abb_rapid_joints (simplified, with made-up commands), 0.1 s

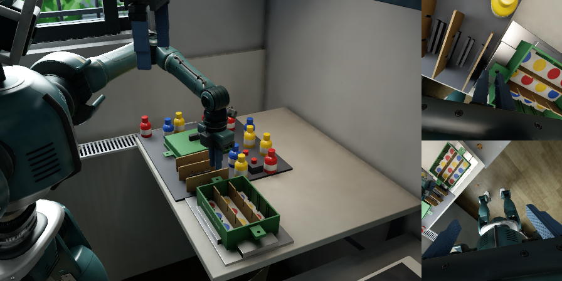R joints 158 6 -118 67 -23 106 -127, 351 -25 1411, 0 0 -100, 0 -100 0, 110. L joints 103 67 -116 112 89 -75 -88, 410 322 969, 0 0 -100, 74 -67 0, 12. Torso joints 457. Base. Camera 529 -637 1597, -12 86 -49, 99 13 -1
T_ROB_R: MoveAbsJ [158.3,6.2,-118.3,66.9,-22.9,106.3,-127.3], v10, fine, tool0;
T_ROB_R: g_MoveTo 110.0;
T_ROB_L: MoveAbsJ [103.2,67.1,-116.3,111.9,89.3,-74.9,-88.2], v10, fine, tool0;
T_ROB_L: g_MoveTo 12.1;
Set_torso [456.6];
Set_base [0.0,0.0,0.0];

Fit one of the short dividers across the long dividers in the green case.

T_ROB_L: MoveAbsJ [102.8,70.5,-116.4,113.4,88.0,-75.0,-98.7], v150, fine, tool0;
Set_base [-0.2,-0.1,0.0];
